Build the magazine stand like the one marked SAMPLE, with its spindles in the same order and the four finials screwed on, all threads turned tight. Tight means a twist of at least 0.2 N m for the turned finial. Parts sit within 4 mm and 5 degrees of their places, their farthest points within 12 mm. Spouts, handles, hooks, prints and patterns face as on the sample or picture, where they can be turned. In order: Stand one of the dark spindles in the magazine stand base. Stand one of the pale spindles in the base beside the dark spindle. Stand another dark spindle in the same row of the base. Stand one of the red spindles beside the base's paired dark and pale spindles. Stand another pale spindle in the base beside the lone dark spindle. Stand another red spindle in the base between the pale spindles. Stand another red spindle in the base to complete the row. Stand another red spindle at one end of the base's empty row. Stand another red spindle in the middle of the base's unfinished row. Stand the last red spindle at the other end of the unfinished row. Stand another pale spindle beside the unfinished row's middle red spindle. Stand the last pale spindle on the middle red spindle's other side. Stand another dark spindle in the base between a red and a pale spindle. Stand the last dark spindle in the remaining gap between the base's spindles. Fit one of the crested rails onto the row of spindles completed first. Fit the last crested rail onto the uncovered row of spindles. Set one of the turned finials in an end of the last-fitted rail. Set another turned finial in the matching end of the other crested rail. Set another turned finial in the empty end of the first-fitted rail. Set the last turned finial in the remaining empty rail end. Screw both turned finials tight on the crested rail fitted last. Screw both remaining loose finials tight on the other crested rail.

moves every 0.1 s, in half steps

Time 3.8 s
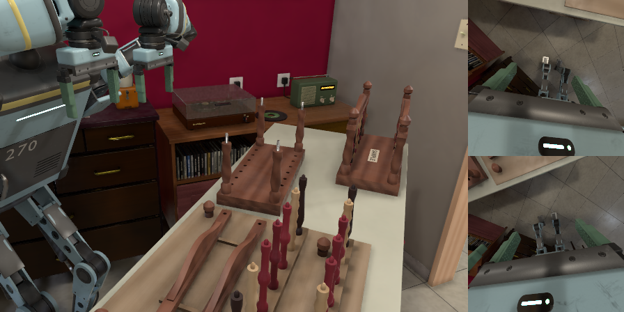C525 R425569448500600500455500411110e373534396 L447578509500600501455500411110e453543584

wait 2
R500502500 L500502500
Re500494498 Le500494502
Re499488496 Le501488504
Re499484496 Le501484504
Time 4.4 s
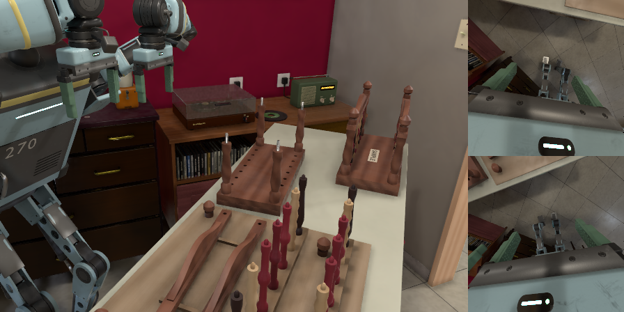C525 R425569448500600500455500411110e373532396 L447578509500600501455501411110e453542584

R502504500e499484494 Le501484504
Re499482494 L500504500e501482504
Re497478495 Le499478504
Re497476496 Le499474504
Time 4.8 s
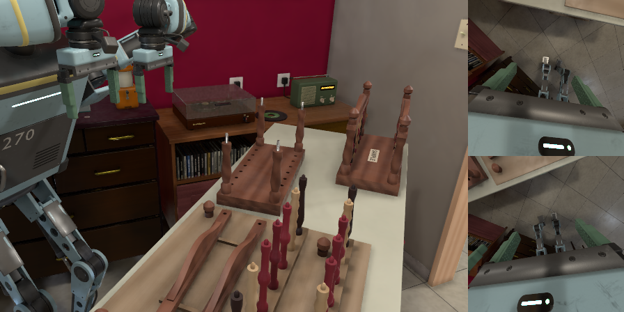C525 R425569448500600500455500411110e372528395 L447579509500600501455501410110e453538585

R500502500e497474496 Le499472504
R500504498e497472496 Le499470504
Re496470499 Le497468505
Re496470501 Le495468503
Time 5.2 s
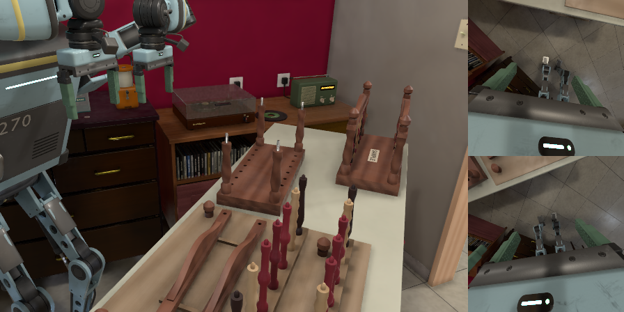C525 R425569448500600500455500411110e372522394 L447579509500600501455501410110e453531586

Re496472501 Le495470503
Re495468503 Le492466502
Re491464508 Le490462502
Re492468510 Le490464502
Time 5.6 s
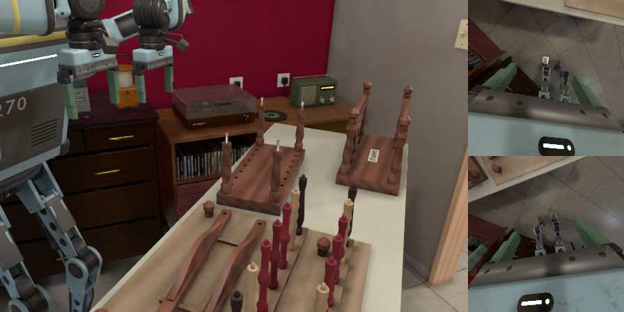C525 R425569448500600500455500411110e370515395 L447579509500600501455501410110e451524587

Re493474508 L498500500500500502500e492472500
R502498500e493482508 Le492480500
Re494480509 Le488478501
R500494500e487472517 L500496498e482468500
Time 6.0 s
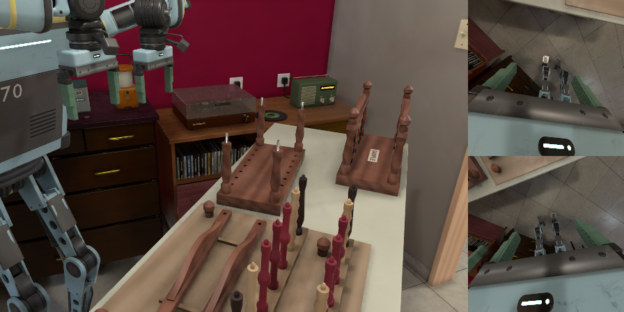C525 R425569448500600500455500411110e369510397 L447579510499600501455501410110e449519586

Re487474517 Le481470498
R500502500 L500500500
R500504500e497496505 L500502502500500500500e494494501
Le495494503
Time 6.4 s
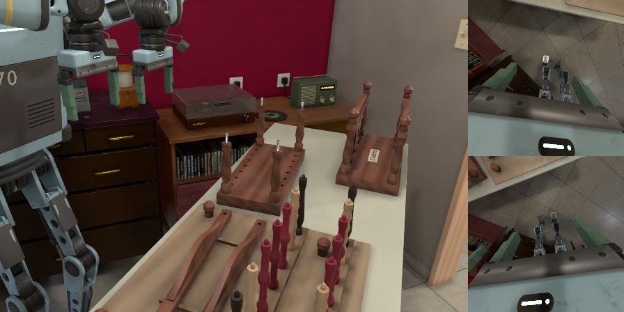C525 R425570448499600501455500411110e367508399 L447579509499600501455501410110e446515586

hold
R498502500 L498502500
hold
hold
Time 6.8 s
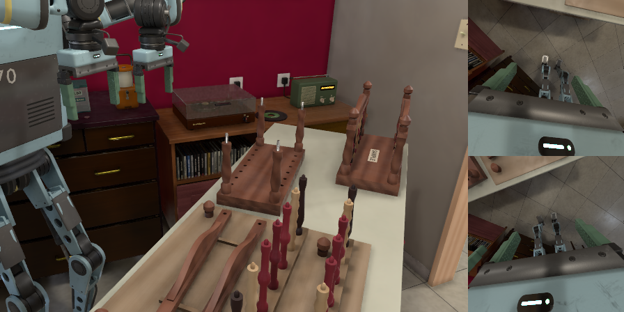C525 R425569448499600501455500411110e367507400 L447579509499600501455501411110e446514586

hold
B503502503
B510506511
B519512522
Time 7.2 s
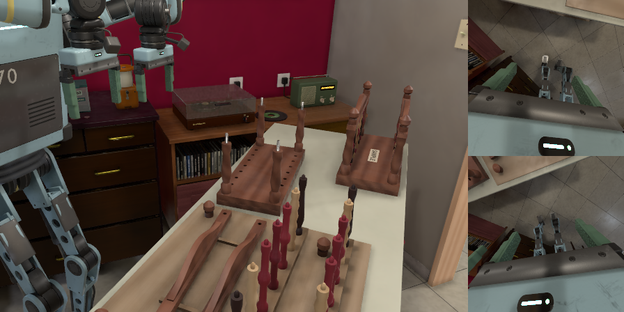C525 R427569449500600501456500410110e370506400 L448578511500600501457501410110e447514588

B529519533
R509500502498500500500 B538525543
R507500503 B544530551
B549534558
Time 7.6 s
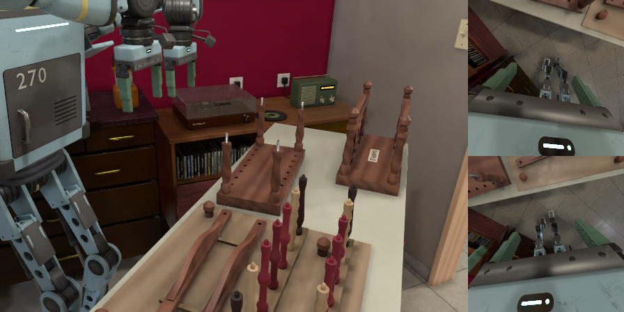C525 R448569460500600500465500406110e401506408 L463578524500600501466501406110e455514603

B553536562
B554537564
B554538564
B553537563
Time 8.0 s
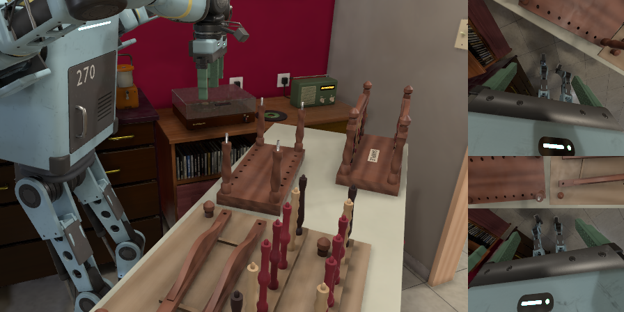C525 R488569490500600500486500401110e447506426 L489579555499600501486501401110e463514628

B550535559
B545531553
B539526546
B532521537
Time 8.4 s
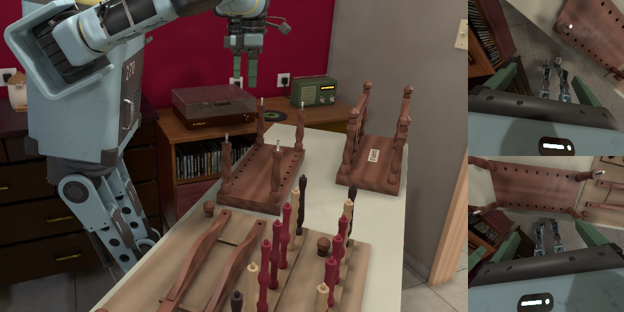C525 R513569519500600499502499400110e483506449 L503579584499600500502500400110e466514650

B523515526
B513508515
hold
hold
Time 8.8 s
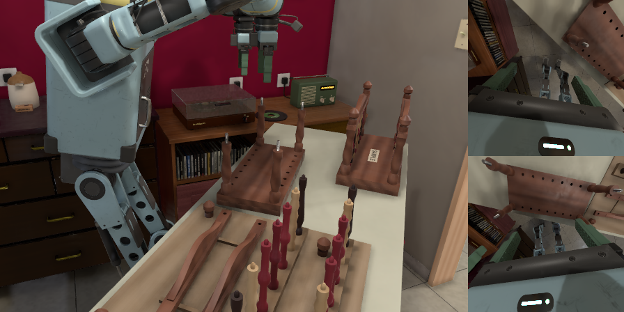C525 R521569530500600499507499400110e494506458 L507579594499600500508500400110e466514658

hold
hold
hold
hold
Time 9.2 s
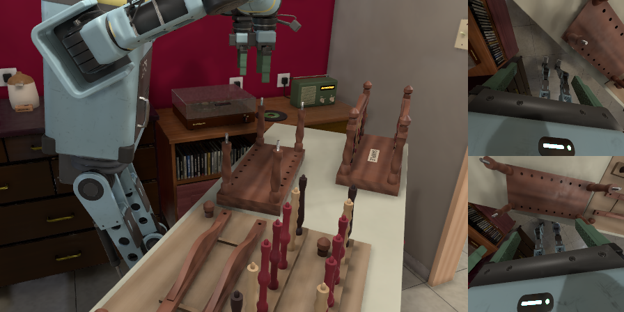C525 R520569528500600500507500400110e493506457 L507578592499600500507501400110e466514657

hold
hold
R502502491500500500460 L495496507
R506506480500500500460 L494494518498502498500
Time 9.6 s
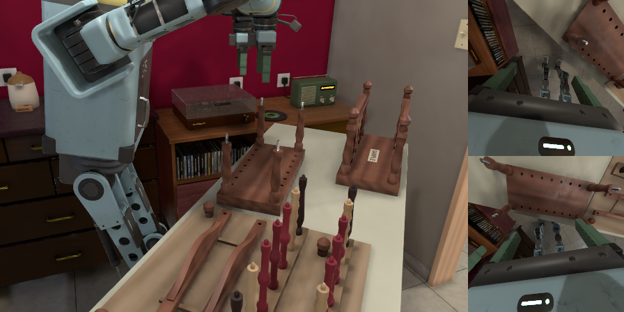C525 R520569528500600500507500400110e493506457 L506578592499600501507501400110e466514658

R508510461500500498460 L490490529494508493500
R512512442501500496460 L487486535493514487500
R518514423500502490460 L484482540490520482500
R523518407499502486462 L485480544489524478500
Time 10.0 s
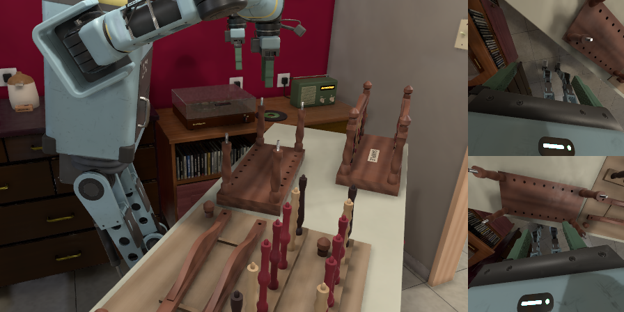C525 R522571519502600500507500400063e491509446 L504576599506600496500496400110e456517667

R526520401501500485500e464512418 L486480548489526476500
R526522401501500485500e458514419 L486480548489526476500
R526522401501502484500 L484482548491526475500
R526518399501502484500 L483480546491524475500
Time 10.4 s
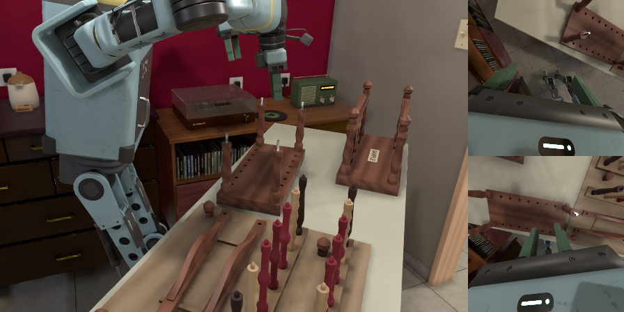C525 R527576498514599501506500400032e482512429 L501572609521597485480489403110e438524679

R525522397499502486500 L484484548493524475500
R527520396499502486500 L484486548494524473500
R526520399501500484500e444530438 L482490549494524471500
R526522399501500484500e441532441 L482496549494522471500
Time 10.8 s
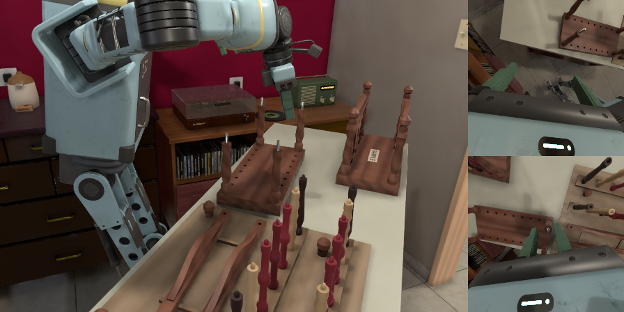C525 R534581473526596501505500400032e471519414 L497568621538588473458490410110e417535685

R524526401501502484500e445534450 L481506547496520472500
R525532403501502485500 L484516542499520474500
R523542407501500485500 L487528533499516478500
R523548415501500485500 L489534527498512482500
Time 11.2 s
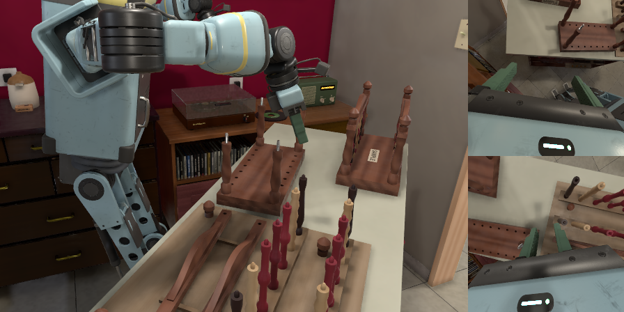C525 R539588453537593502505501400032e459528404 L493572630550579465444498417110e398545684

R515554437500502490500 L495532515e466526495
R508552461499502494500 L499526506500502498500
R505542483 L502514502
R503528495 L500506500
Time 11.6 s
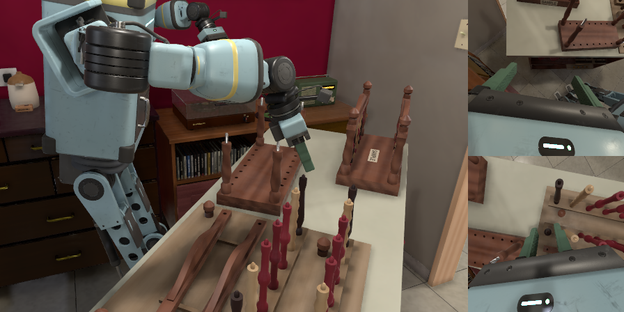C525 R541597444542591502504500400032e456533401 L492577632552577462441500419110e394548683

R500512500
hold
hold
hold
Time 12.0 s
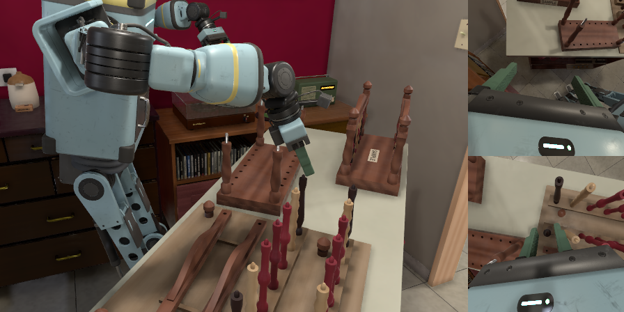C525 R541600444542591502504500400032e456533401 L492577632552577463442500419110e394548683

R500510500
R498522500
R496538501
R496550501
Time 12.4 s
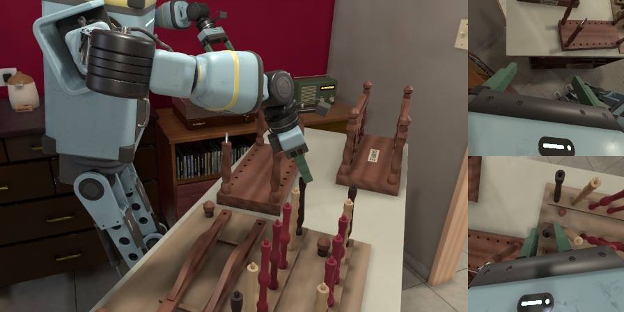C525 R541605444542591502504500400032e456534401 L492577632552577463442500419110e394548683

R498544500
R500530500e507500503
R500514500
hold
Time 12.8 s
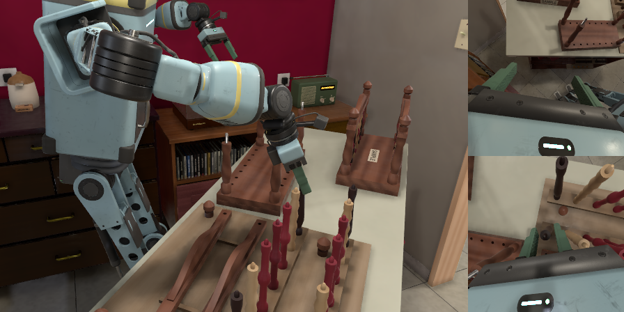C525 R541611444542591502504501400032e458535402 L492577632551577463442500419110e394548683

hold
R500500500500500500468
hold
R500500500
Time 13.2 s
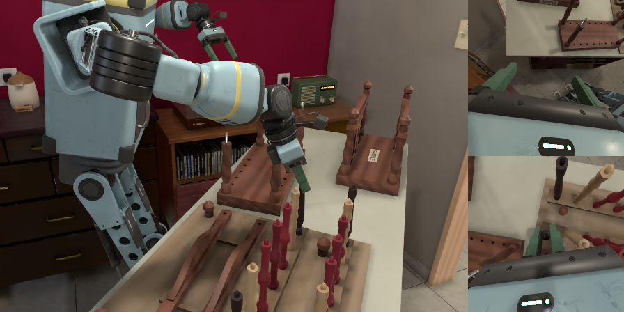C525 R541611444542591502504501400017e458535402 L492577632552577463442500419110e394548683

hold
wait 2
R500490500
R500476500
R501458506
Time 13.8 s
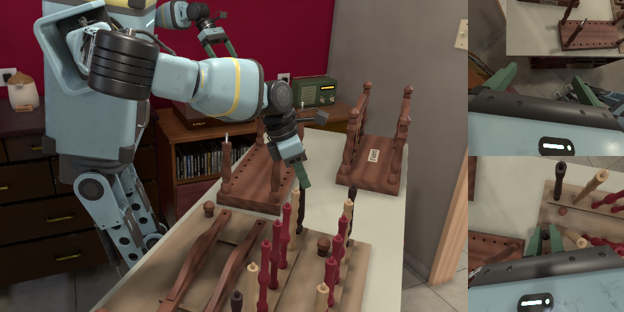C525 R540608444542591502504501400016e457535402 L492577632552577463442500419110e394548683

R503444516
R507440542500502500500
R508444568
R511454592500504500500e553466536
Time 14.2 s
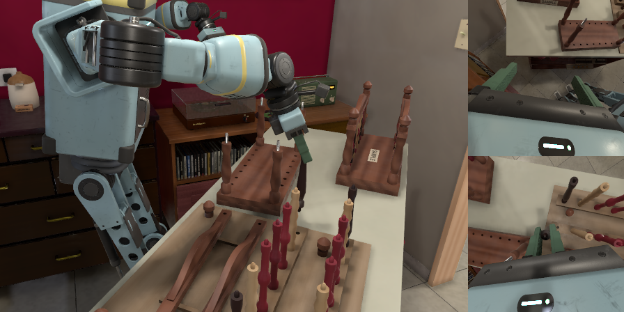C525 R541597452542591502503500400016e460531404 L492577632552577463442500419110e394548683

R512466604500506500500e563462546
R511478610500506500500e572466559
R511488610500506500500e573476564
R513490610e571480573
